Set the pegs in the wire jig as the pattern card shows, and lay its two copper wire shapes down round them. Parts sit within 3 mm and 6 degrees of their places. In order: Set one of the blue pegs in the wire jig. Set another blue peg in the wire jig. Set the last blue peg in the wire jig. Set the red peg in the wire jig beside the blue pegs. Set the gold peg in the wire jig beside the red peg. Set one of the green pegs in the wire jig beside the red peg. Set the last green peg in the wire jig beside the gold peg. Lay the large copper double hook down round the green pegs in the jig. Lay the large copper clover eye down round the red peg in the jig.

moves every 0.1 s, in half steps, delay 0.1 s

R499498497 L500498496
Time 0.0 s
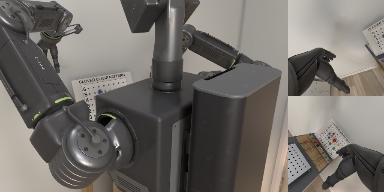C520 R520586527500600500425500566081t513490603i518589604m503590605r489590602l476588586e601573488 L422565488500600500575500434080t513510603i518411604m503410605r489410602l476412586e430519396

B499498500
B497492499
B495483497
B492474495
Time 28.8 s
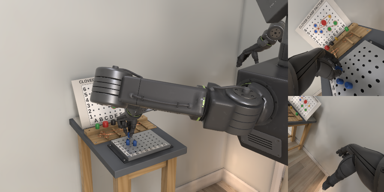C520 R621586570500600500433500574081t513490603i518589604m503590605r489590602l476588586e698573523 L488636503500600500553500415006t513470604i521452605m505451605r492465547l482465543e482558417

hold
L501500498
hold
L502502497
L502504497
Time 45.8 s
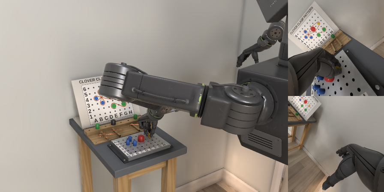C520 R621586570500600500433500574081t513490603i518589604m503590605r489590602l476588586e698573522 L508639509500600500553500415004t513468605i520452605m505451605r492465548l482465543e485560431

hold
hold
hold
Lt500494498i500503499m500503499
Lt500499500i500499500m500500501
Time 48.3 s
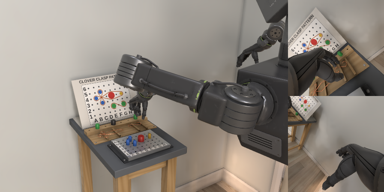C520 R621586570500600500433500574081t513490603i518589604m503590605r489590602l476588586e698573523 L498631540501600499553498415027t513481605i520441605m505441606r492466555l482468550e495559451

L473506574
L484514548
L490516524
hold
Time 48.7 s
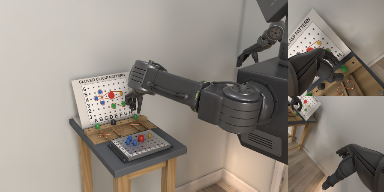C520 R621586571500600500433500574081t513490603i518589604m503590605r489590602l476588586e698573522 L493632554501600499553499415027t513481605i520441605m505441606r492466555l482468550e504566462

L497504501
hold
hold
L501508498
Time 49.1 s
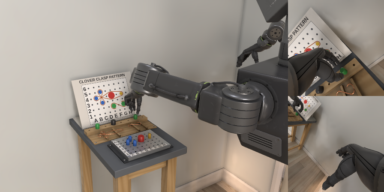C520 R621586570500600500433500574081t513490603i518589604m503590605r489590602l476588586e698573522 L492634556500600500553500415027t513481605i520441605m505441606r492466555l482468550e505568463

L501518498
L501526498
L502528497502502501500t500495500i500503500m500504500
L502524497t500492500i500505500m500506500
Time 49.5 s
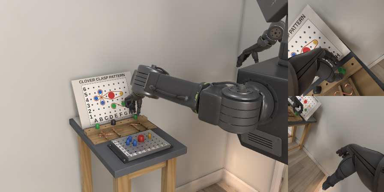C520 R621586570500600500433500574081t513490603i518589604m503590605r489590602l476588586e698573522 L493637556500600500553500415026t513480605i520441605m505441606r492466555l482468550e506569463

L500520496i500505500m500506500
Lt500493500i500506500m500506500
L499504497t500494500i500505500m500506500
Lt500499499i500506500m500501499
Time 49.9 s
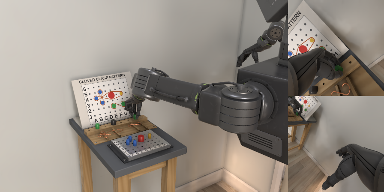C520 R621586570500600500433500574081t513490603i518589604m503590605r489590602l476588586e698573522 L493640556500600500552500415013t513473605i520447606m505448606r492466555l482468550e506572464

Lt500494498i500502499m500503498
Lt501488496i499503498m500505497r500500498l500499499
Lt501485496i499504498m500506498l500500498
Lt501488497i499504499r500500497
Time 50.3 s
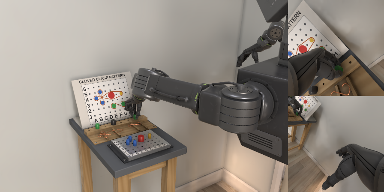C520 R621586570500600500433500574081t513490603i518589604m503590605r489590602l476588586e698573522 L493640556500600500552500415011t513473605i520449605m506448605r492466555l482467549e506572464

Ll501500498
L499492497r500500498l501500498
L501478498t501488496r500500498
L502460489i499505498r500500498l500500498
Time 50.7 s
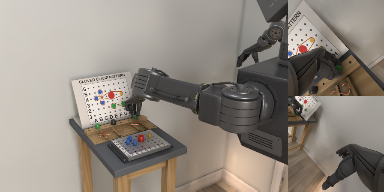C520 R621586570500600500433500574081t513490603i518589604m503590605r489590602l476588586e698573522 L493640556500600500552500415011t513472605i520448606m506448606r492466552l483467547e506572464

L504444472r500500498
L510444443r500500498l500500498e457438454
L516456412t501487496m499507497r500500498
L521474388t501486496i499506498l500499499
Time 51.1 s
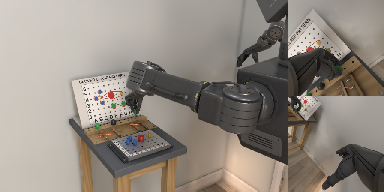C520 R621586570500600500433500574081t513490603i518589604m503590605r489590602l476588586e698573522 L494632551499600501552501415011t513472605i520448605m506448606r492466549l482467545e502566460

L525488373r499499499l500499499
L525496369e448462410
L525500369r500499499l500499499
L525500369
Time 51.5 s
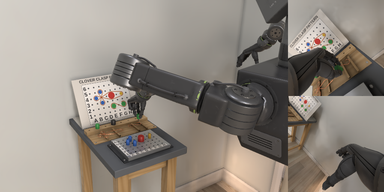C520 R621586570500600500433500574081t513490603i518589604m503590605r489590602l476588586e698573523 L497629531499600501552502415010t513472605i520448605m505448606r491466548l482466544e492557445

L526500367497498498500
L526500372
L526504376r499499499l500499500e475496411
L522512390e481502424
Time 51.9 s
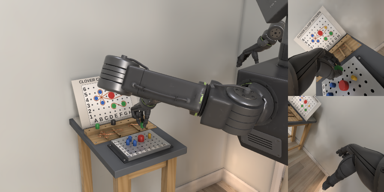C520 R621586570500600500433500574081t513490603i518589604m503590605r489590602l476588586e698573523 L502629510499600501553501415010t513472605i520448605m505448606r492465548l482465543e485554429

L518522409e485510438
L512530435e489518459
L508534463e494520483
L504528481
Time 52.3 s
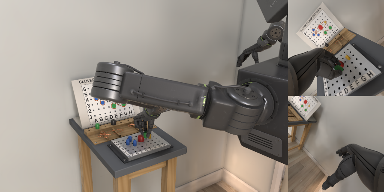C520 R621586570500600500433500574081t513490603i518589604m503590605r489590602l476588586e698573522 L505633496500600501553501415010t513472605i520448605m505448606r491464547l482465543e483555417

hold
hold
hold
hold
L499500497
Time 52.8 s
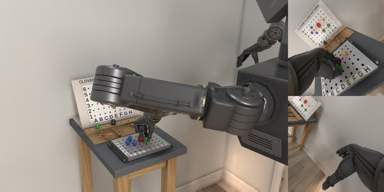C520 R621586570500600500433500574081t513490603i518589604m503590605r489590602l476588586e698573523 L505636495500600500553500415010t513472605i520448605m505448606r491464547l482465543e482557417

L499504497
L499508497
L501510498
L501512498e496524495
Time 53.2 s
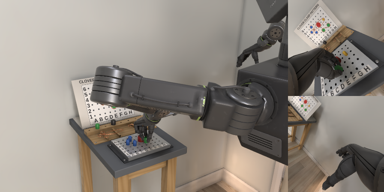C520 R621586570500600500433500574081t513490603i518589604m503590605r489590602l476588586e698573523 L505637495500600500553500415010t513472605i520448605m505448606r491464547l482465543e482558417

L501512498e495530493
L499514497e495524493
L499512497e498516499
L501510498
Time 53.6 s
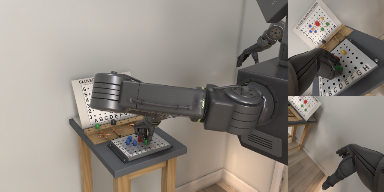C520 R621586570500600500433500574081t513490603i518589604m503590605r489590602l476588586e698573523 L505639495500600500553500415010t513472605i520448605m505448606r491464547l482465543e482562416

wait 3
Lt500493498i499503499m500504499
Lt500499500i500500501m500500501
Lt500501500i500499500m500499500
Lt500501500i500498500m500498500
Lt500502499i500498499m500497499
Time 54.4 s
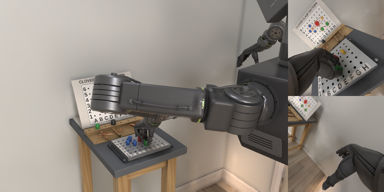C520 R621586570500600500433500574081t513490603i518589604m503590605r489590602l476588586e698573523 L505640495500600500553500415013t513473605i520448606m505448606r491464547l482465543e482563416

Lt500502500i500497500m500496500
Lt500505499i500497500m500493500r500500502l500502502
Lt500503500i500498500m501492501r500501503l500501502
Lm501492501r500501506l501502504
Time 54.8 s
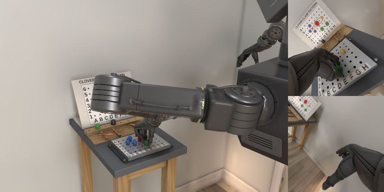C520 R621586570500600500433500574081t513490603i518589604m503590605r489590602l476588586e698573523 L505640495500600500553500415017t513476605i520445605m505448604r491464547l482465543e482563416

Lm501491502l500500503
L498492499l500500502
L500476500t500499500m501491502r500500502l500500501
L485462510t500502499i500497500m501489501l500500501
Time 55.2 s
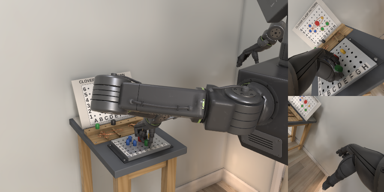C520 R621586570500600500433500574081t513490603i518589604m503590605r489590602l476588586e698573523 L505639495500600500553500415021t513478605i520444605m505444604r491466553l481466547e482563416

L464450526m501490501r500500502l500500501
L434456542t500502500m500496500l501500501e503468502
L408470560m499505500e505478519
L392486571r500501501e508484535
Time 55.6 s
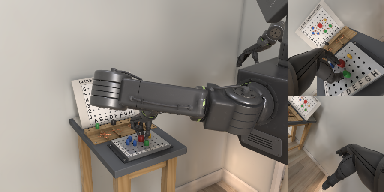C520 R621586570500600500433500574081t513490603i518589604m503590605r489590602l476588586e698573523 L500633498500600500553500415030t513480604i520441605m506434606r491466555l482466549e482559416

L383494578m500505500l500500501
L380498578
L379496577502500501500
L381498577l500501501e517516570
